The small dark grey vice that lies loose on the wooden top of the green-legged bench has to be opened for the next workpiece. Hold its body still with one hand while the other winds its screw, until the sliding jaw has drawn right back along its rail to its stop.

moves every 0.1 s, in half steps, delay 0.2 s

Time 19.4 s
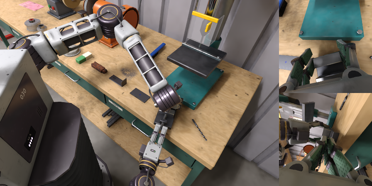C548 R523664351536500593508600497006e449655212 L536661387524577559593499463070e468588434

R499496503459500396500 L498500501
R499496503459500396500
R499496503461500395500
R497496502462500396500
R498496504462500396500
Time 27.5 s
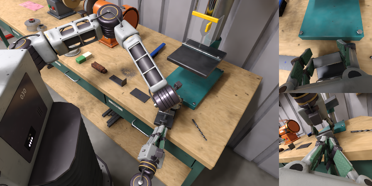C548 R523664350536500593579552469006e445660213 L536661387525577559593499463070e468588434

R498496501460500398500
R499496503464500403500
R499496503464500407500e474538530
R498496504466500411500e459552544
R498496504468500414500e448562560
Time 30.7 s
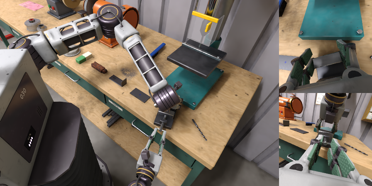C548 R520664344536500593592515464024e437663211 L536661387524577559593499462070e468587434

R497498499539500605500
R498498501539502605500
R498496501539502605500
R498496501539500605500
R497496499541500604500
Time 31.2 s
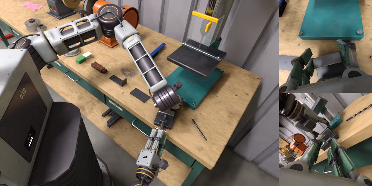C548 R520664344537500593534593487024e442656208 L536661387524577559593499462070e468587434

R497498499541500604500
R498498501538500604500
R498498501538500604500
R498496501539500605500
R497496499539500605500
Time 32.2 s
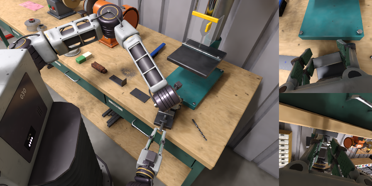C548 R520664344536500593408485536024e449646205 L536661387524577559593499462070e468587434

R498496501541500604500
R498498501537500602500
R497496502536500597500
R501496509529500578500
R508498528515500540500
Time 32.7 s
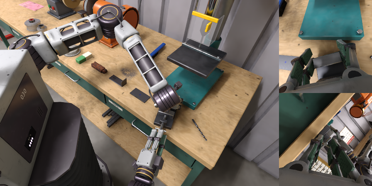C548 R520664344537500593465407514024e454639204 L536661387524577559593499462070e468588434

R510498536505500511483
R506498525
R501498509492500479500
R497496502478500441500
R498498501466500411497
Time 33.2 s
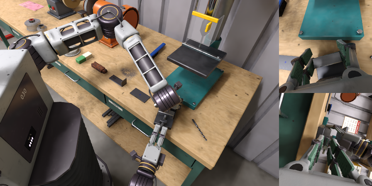C548 R522664350537500593501400499014e458639208 L536661387524577559593499462070e468588434

R498498501460500398500
R498498501461500395500
R498498501461500395500
R498498501461500395500
R498498501459500396500
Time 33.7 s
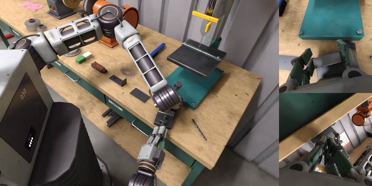C548 R522664350536500593432431526006e455645209 L536661387524577559593499463070e468588434

R498498501459500396500
R498498501461500395500
R498498501461500395500
R498498501459500396500
R498498501459500396500
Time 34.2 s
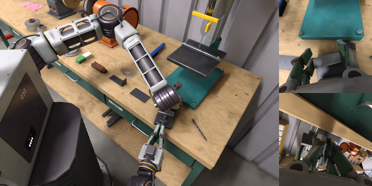C548 R522664349536500593411528535006e451650209 L536661387524577559593499463070e468588434

R498498501461500395500
R498498501461500395500
R498498501459500396500
R498498501459500396500
R498498501461500395500
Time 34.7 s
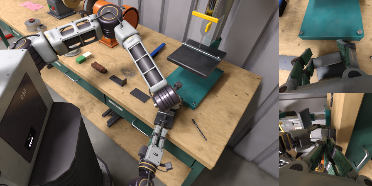C548 R522664349536500593478597509006e448654210 L536661387524577559593499463070e468588434

R498498501461500395500
R498498501459500396500
R498496501459500396500
R498496501461500395500
R498496501461500395500
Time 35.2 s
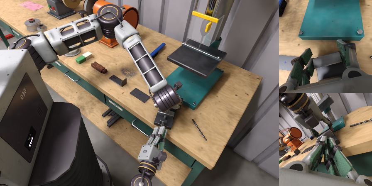C548 R522664349536500593567569474006e445659212 L536661387524577559593499463070e468588434

R498496501460500398500
R498496501463500401500e483524518
R498496501465500404500
R498496501466500406500e471540532
R497496502466500411500e456558551
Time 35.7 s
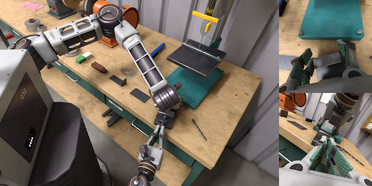C548 R522664349537500593590474465006e439666216 L536661387524577559593499463070e468588434

R497496502466500415500e447566566
R498496501469500418500e454554563
R499496503472500423500
R499496503476500435500
R498496501481500450500
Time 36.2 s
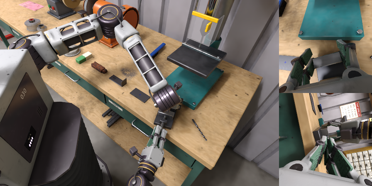C548 R522664349537500593539409485006e427680228 L536661387524577559593499462070e468588434

R498496501487500468518
R498496501495500484500
hold
R498498501
hold
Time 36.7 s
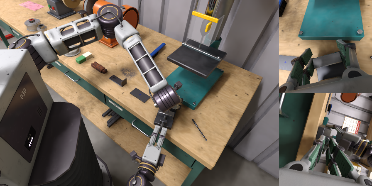C548 R522664349537500593500400500022e426681230 L536661387524577559593499462070e468588434

hold
R489496479
R483496461501500506500
R486496469512500535500e506470449
R494496490525500567500e540448440
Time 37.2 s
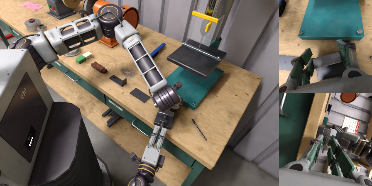C548 R521664346537500593501400500024e425681228 L536661387524577559593499462070e468588434

R501498497531500582500e545450451
R499500498533500583500
R497498499531500584500
R497496499532500586500
R498496501534500589500
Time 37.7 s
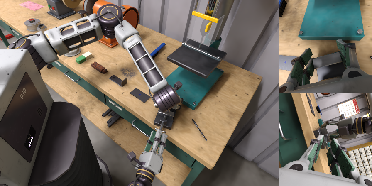C548 R520664343537500593559423477024e430671216 L536662387524577559593499462070e468588434

R498498501534500594500
R498498501536500597500
R497498499539500601500
R496498500539500605500
R497496499539500605500
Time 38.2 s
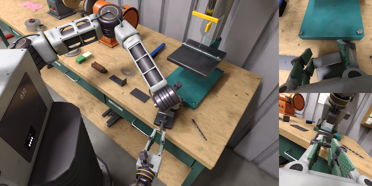C548 R520664343537500593593505464024e436663211 L536662387524577559593499462070e468588434

R497496499539500605500
R497496499538500604500
R498496501538500604500
R498498501539502605500
R498498501539502605500
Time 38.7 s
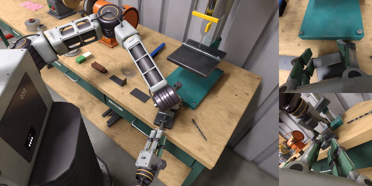C548 R520664343536500593543589483024e441656207 L536662387524577559593499462070e468588434

R496496500541500604500
R497496499541500604500
R497498499539500605500
R498498501538500604500
R498496501538500604500
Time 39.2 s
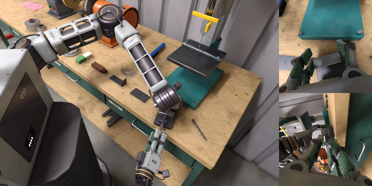C548 R520664343537500593450584520024e444652206 L536662387524577559593499462070e468588434

R498496501539500605500
R497496499539500605500
R497498499539502605500
R497498499541502604500
R498498501541500604500
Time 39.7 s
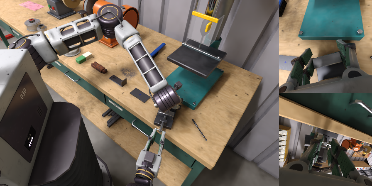C548 R520664343537500593407495537024e448646204 L536662387524577559593500462070e468588434

R498496501541500604500
R498496501538500604500
R496498500537500602500
R498496501536500597500
R501496509529500578500
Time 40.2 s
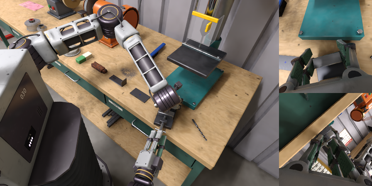C548 R520664343537500593457411517024e452641204 L536662387524577559593500462070e468588434

R508496528515500540500e528496523
R509498534505500511483
R506498525
R502498511492500479500
R499498503478500441500
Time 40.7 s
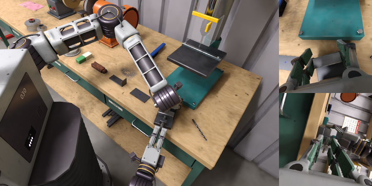C548 R522664348537500593501400499021e457638207 L536662387524577559593500462070e468588434

R497498499466500411497
R497498499461500399500
R497498499461500395500
R498498501461500395500
R498498501459500396500
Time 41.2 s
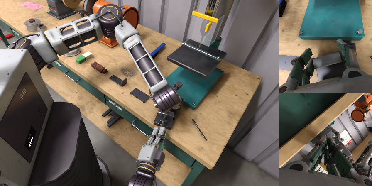C548 R522664349536500593440424524006e455643208 L536662387524577559593500463070e468588434

R498498501459500396500
R498498501461500395500
R498498501461500395500
R498498501460500398500
R498498501460500398500
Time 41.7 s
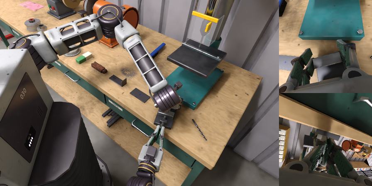C548 R522664348537500593408517536006e451649209 L536662387524577559593499463070e468588434

R498498501459500396500
R498498501461500395500
R498498501461500395500
R498498501459500396500
R498498501460500398500
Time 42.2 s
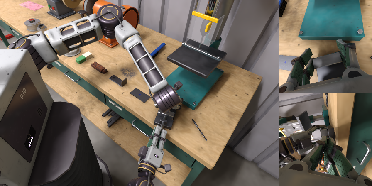C548 R522664348537499593467594513006e448653210 L536662387524577559593499463070e468588434

R498498501460500398500
R498498501459500396500
R498498501461500395500
R498498501461500395500
R498498501459500396500
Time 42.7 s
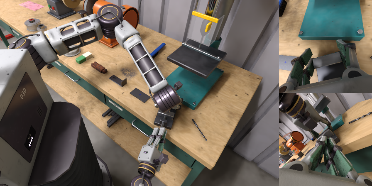C548 R522664348537500593559578477006e445657211 L536662387524577559593500463070e468588434

R498496501460500398500e490520513
R498496501461500399500
R499496503463500401500
R499496503465500404500
R498496504465500409500
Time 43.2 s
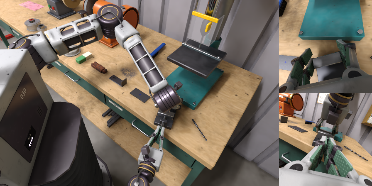C548 R522664348537500593592487464006e440664214 L536662387524577559593500463070e468588434

R498496504466500411500e467548542
R498496504467500412500e448566565
R499496503467500417500e454556563
R499496503471500422500
R499496503475500433500e487520529
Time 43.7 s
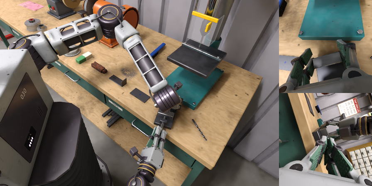C548 R522664348537500593548414481006e430676223 L536662387524577559593500463070e468588434

R499496503479500447500
R499496503485500460500
R499496503489500471500
R499496503494500483500
hold
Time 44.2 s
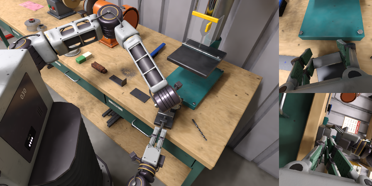C548 R522664348536500593499400500006e425681230 L536662387524577559593499463070e468588434

hold
R499498503497500495506
hold
hold
hold
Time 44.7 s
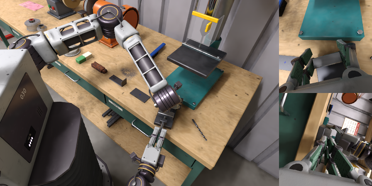C548 R522664348536500593496400502007e425681230 L536662387524577559593499463070e468588434

hold
R498496504500500496516 L497496499500500500540
L497496499500500500540
L497496499500500500540
hold
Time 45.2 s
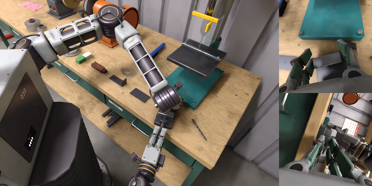C548 R522664348536500593493400502023e425681230 L536662387524577559593500463078e469588434

hold
hold
R499496498
R498496497
R493498488500500500516 L496494498
R487498475 L494486494
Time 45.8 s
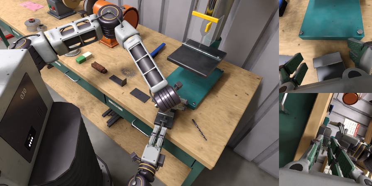C548 R522664348536500593493400503024e425681230 L536661387524577559593500463112e469588433

R482494459 L490466480
R477488444 L485442464
R477482439 L481424453e501452471
R478478445500500500500 L479416450e498434462
R482478459 L481424458e494430459
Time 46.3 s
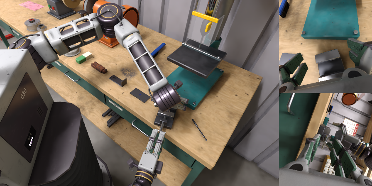C548 R519663339537500593493400503040e420680224 L534655383524577559593500463112e469585432

R488482472 L487448471e493448469
R493488485 L494470487
L496488498
R499496503
hold
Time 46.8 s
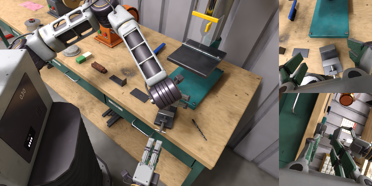C548 R514659329537500593493400503040e414676216 L531639374524577560593500463112e467571424

hold
hold
hold
hold
hold
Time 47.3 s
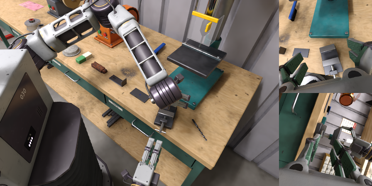C548 R515659329537500593493400503040e414676216 L530639374524577560593500463112e467571424

hold
hold
hold
hold
hold
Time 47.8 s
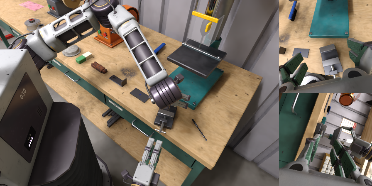C548 R515659329537500593493400503040e414676216 L531639374524577560593500463112e467571424

done
